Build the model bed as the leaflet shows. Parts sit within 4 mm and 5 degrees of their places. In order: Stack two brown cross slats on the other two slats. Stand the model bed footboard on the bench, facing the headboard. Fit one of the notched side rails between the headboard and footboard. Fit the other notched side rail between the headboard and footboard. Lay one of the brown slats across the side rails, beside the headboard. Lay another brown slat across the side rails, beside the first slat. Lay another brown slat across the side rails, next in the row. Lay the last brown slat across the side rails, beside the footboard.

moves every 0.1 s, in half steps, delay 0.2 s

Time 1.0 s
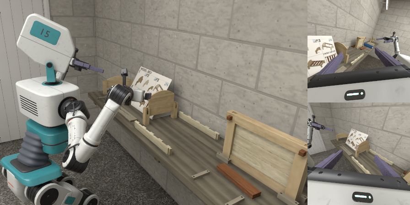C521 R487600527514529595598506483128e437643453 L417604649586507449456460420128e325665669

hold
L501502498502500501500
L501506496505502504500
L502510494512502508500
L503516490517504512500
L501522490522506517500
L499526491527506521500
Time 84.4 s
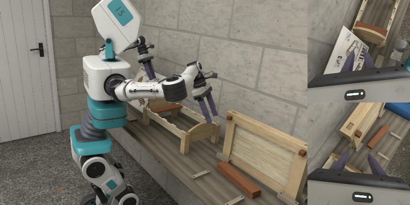C521 R583633537541589483448508415074e527578479 L507622667537591480452501412033e421587715

R486524397496532502500
R482526399496532504500
R476528399496532504500
R472526401496530504500
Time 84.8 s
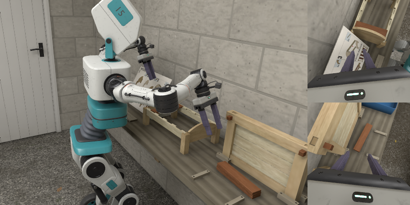C521 R581640511533590472427506432074e519585468 L507622667537591480452501412033e421587715

R473526407494528504500
R488526427496526504500
R511528447496520502500
R543528474498512502500
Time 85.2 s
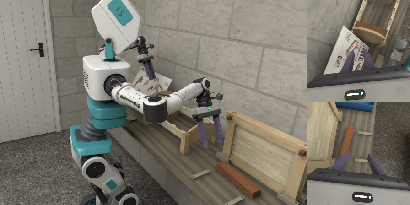C521 R575646490523590463413502450074e510592461 L507622667537591480452501412033e421587715

R568528494498506500500e546476533
R583530511498504500500
R589530519
R581542515
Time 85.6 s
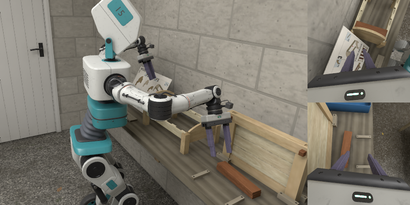C521 R586652485518590460409499458074e514591463 L507622667537591480452501412033e421587715

R568552506
R548560499
R530560494
R516548493
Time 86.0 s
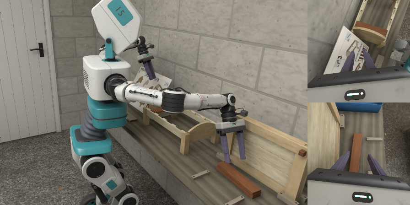C521 R602662487517590460409499459074e526589475 L507622667537591480452501412033e421587715

R506532494
R502514498
hold
hold
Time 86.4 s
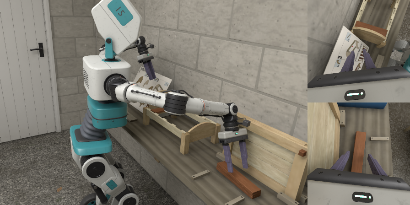C521 R605671486518590460409499458074e529592478 L507622667537591480452501412033e421587715

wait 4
R502508498
R504518496
R504526494e504502506
R504528492500498500500e502500504
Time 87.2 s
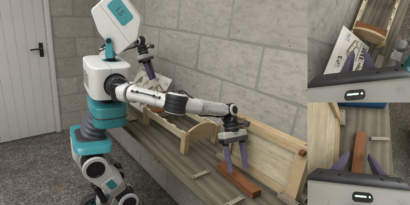C521 R605672486518590460409500458074e529592478 L507622667537591480452501412033e421587715

R504520494
R502512496
hold
R500502500
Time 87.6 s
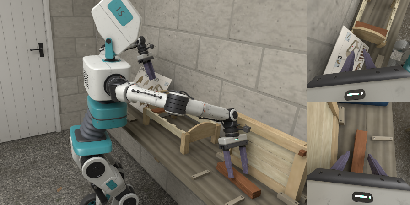C521 R606677484518590460410500457074e530593479 L507622667537591480452501412033e421587715

R500500500500500500460
R500500500500500500460
R500500500500500500460
hold
R500500500500500500460
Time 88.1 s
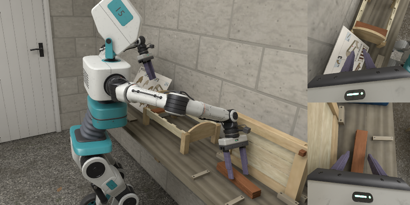C521 R606678484519590460410500457074e530593479 L507622667537591480452501412033e421587715

R500500500500500500460
R500500500500500500490
R500500500500500500490
R500500500500500500490
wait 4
R498490502
R492478506500498500500
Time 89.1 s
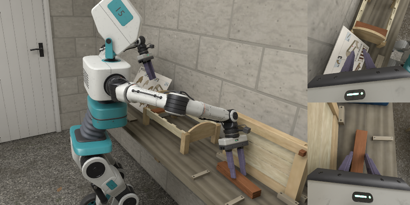C521 R606678484519590460410500457047e530593479 L507622667537591480452501412033e421587715

R485462513500494500500
R475448521500490500500
R462440534500484500500
R455438547500478502500
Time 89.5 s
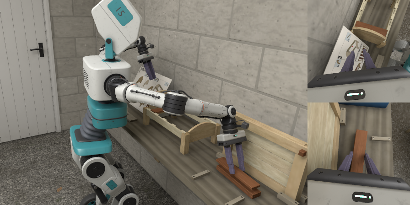C521 R604672486520590461411500454047e528592477 L508622667537591480452501412033e421587715

R451442559500472502500
R452448569500470502500
R450454575500468502500
R450456579500466502500
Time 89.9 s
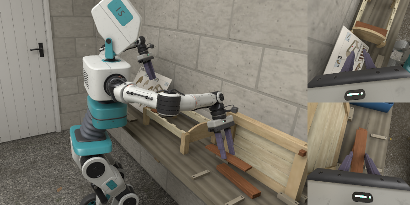C521 R594659497527590465421500439047e522589470 L507622667537591480452501412033e421587715

R450458579500466500500e498482502
R451458581500466500500
R451458581500466502500
R451458581500466502500
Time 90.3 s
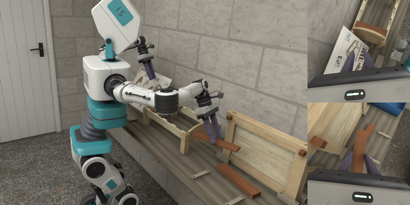C521 R583649515536589473439500421047e520587469 L507622667537591480452501412033e421587715

R453464585500466502500
R455474587500466502500
R459488590500466502500e528472538
R461498594500466500500e531470544
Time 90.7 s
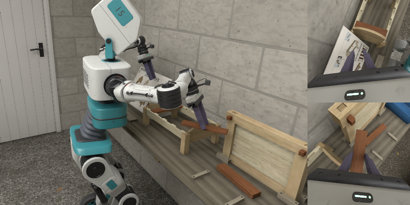C521 R572640533541590483462499408047e522583472 L507622667537591480452501412033e421587715

R466506598502466500500e533476550
R466512600502466502500e535482556
R466514600500466502500e538486562
R468514600500464500500e534486566
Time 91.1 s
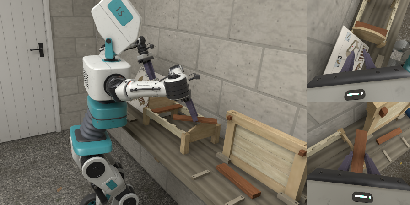C521 R565640551544589492484499401047e529577482 L507622667537591480452501412033e421587715

R468514600502464500500e528484567
R466514598502466500500
R465516596502466500500
R467516596502466500500
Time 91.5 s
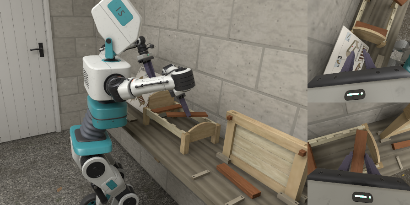C521 R556644576544590505514499401047e537573497 L507622667537591480452501412033e421587715

R471518592502466500500
R473520584500468502500e513504559
R476520569500472500500e509504552
R481518557502476500500e506508538
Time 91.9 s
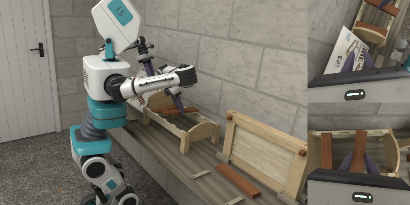C521 R549648597541590516539499408047e542574513 L507622667537591480452501412033e421587715

R486516541502482500500
R491510525502488500500
R497504512
hold
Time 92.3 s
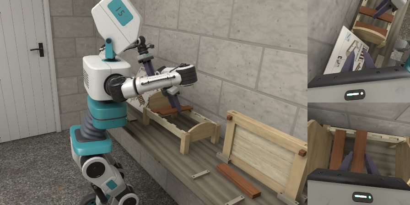C521 R546651608538590522552499415047e543575523 L507622667537591480452501412033e421587715

hold
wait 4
R500506498
R498514498
R498516498
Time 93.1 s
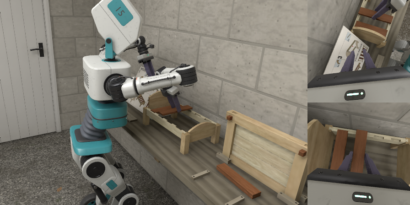C521 R545652609537590524554500416047e544576523 L507622667537591480452501412033e421587715

R500514500
R500514500
R500512500
R500508498
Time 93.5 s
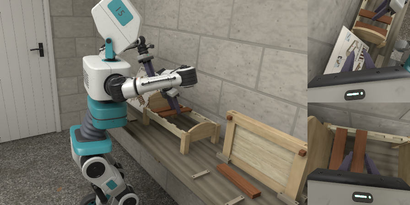C521 R545655609537590524554500416047e544577524 L507622667537591480452501412033e421587715

R500506500
hold
hold
R500500500
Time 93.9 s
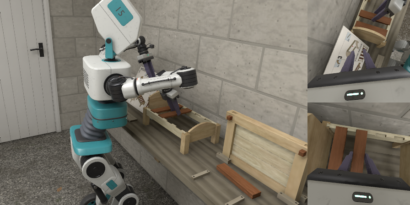C521 R545657609537590524555500416047e544579524 L507622667537591480452501412033e421587715

hold
R500500500500500500515
hold
hold
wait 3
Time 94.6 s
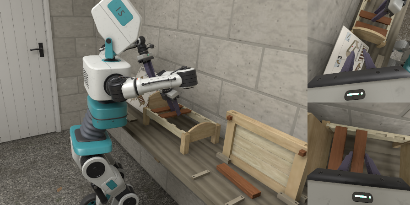C521 R545657609537590524555500416049e544579524 L507622667537591480452501412033e421587715

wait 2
R498490496500502500512
R497476488
R499460476500504500500
R500450462500510500500
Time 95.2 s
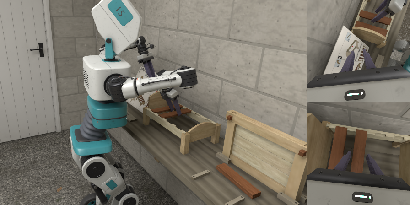C521 R544656608537590523554500416062e544578524 L507622667537591480452501412033e421587715

R505450446500516500500e485470453
R514456431498522500500e483474445
R525468418498528500500e482486437
R531480412500534500500e482496431
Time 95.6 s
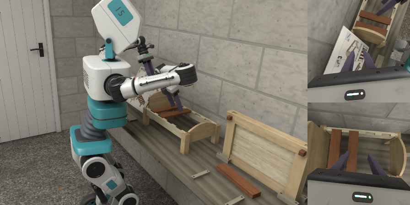C521 R545645598539590520546500411074e542573516 L507622667537591480452501412033e421587715

R535488406500536500500e478502431
R537490406498536500500
R537490406498536500500
R537488406498538500500
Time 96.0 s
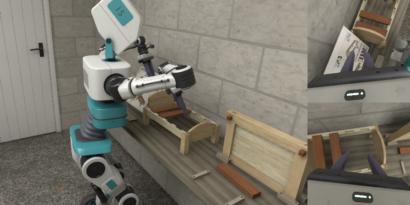C521 R552641578543590510522500402074e538572500 L507622667537591480452501412033e421587715

R535488404498538500500
R537490404500536500500
R539496406500536500500e465514446
R539504408498536500500
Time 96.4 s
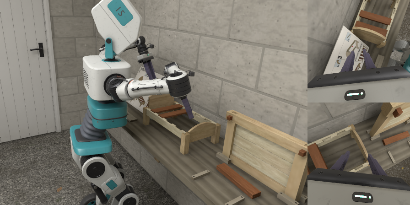C521 R559639560544590499497500400074e531575486 L507622667537591480452500412033e421587715

R541514412498536500500
R545524411498536500500
R547530411498536498500
R547534413500536498500
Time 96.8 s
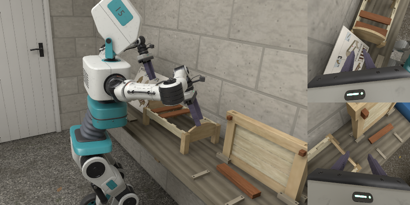C521 R569640537541590486467500406074e524580475 L507622667537591480452501412033e421587715

R547536413500536498500
R547536415498536500500
R547536415498534500500e491508490
R547538417500534498500
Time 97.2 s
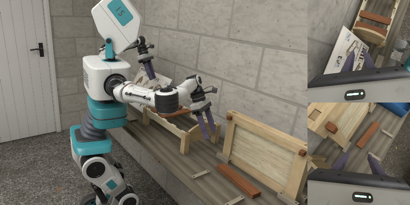C521 R580648517535590475442500419074e520586469 L507622667537591480452501412033e421587715

R550540423500532498500
R550548429500530498500
R553556439500528498500
R555562449498524498500
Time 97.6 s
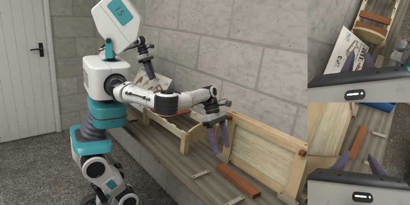C521 R589656501528590467425500434074e519589468 L507622667537591480452501412033e421587715

R552558459498520498500
R542550470500516498500
R531538480502510500500
R521524489500506500500e515500519
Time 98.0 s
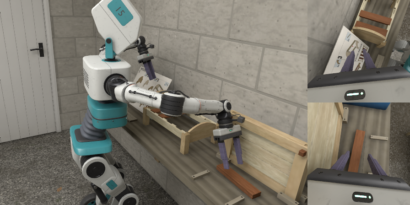C521 R602670488521590461413499451074e525591474 L508622667537591480452501412033e421587715

R510510495
R504502500500500498500
hold
hold
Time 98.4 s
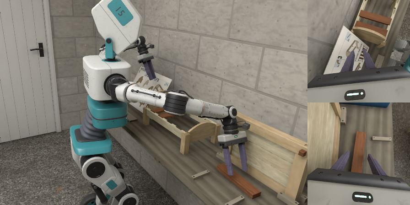C521 R605674486519590461411499455074e529592478 L507622667537591480452501412033e421587715

hold
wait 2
R500508500
R502518496
R504526494
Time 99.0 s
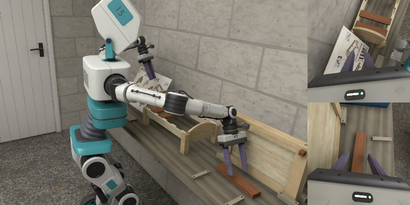C521 R605674486520590461411500455074e529592478 L507622667537591480452501412033e421587715

R506526494
R504520496
R502512496
R500506498
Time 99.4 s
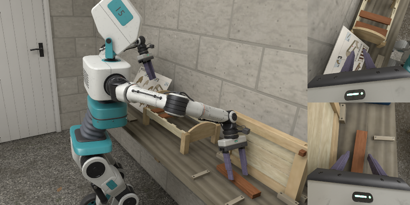C521 R606679485520590461411500455074e530594479 L507622667537591480452501412033e421587715

hold
hold
R500500500500500500460
R500500500500500500460
R500500500500500500460
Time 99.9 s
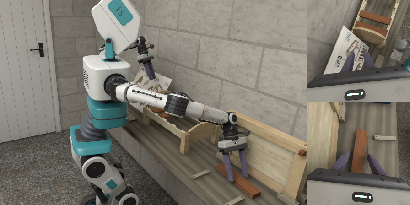C521 R606681484520590461411500455074e530594479 L507622667537591480452501412033e421587715

R500500500500500500460
R500500500500500500490
R500500500500500500490
R500500500500500500490
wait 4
R498490502500498500500
R492478508500496500500
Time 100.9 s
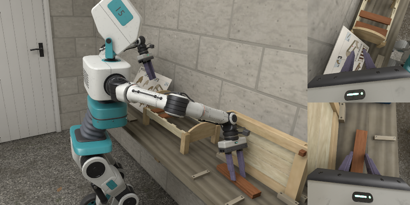C521 R606681484520590461411500455047e530594479 L507622667537591480452501412033e421587715

R485462517500490500500
R475448525500482500500
R464436534500474502500
R454432545500468502500
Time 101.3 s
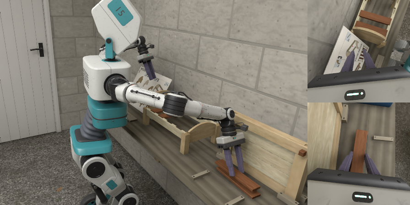C521 R604675487522590462414500449047e528593476 L508622667537591480452501412033e421587715

R451436555500464500500
R447442563500464500500
R446450571500464502500
R444456577500462502500e488490493
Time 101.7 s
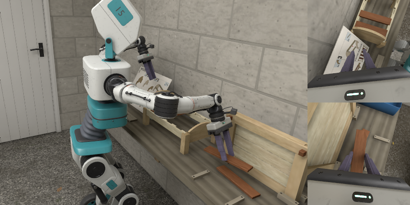C521 R595662496530590468427500432047e520591468 L507622667537591480452501412033e421587715

R443460581500462502500e492488494
R441460583500462502500e498486500
R441462585500462502500
R443464587500462502500
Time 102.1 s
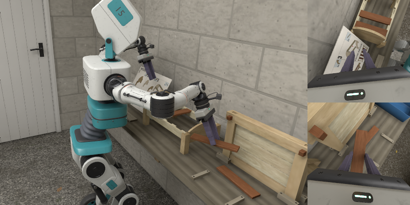C521 R583652512538589477449500414047e516589465 L507622667537591480452500412033e421587715

R447470589500462502500
R453476593500462502500
R462484598500462502500
R470494604500462500500e541468548
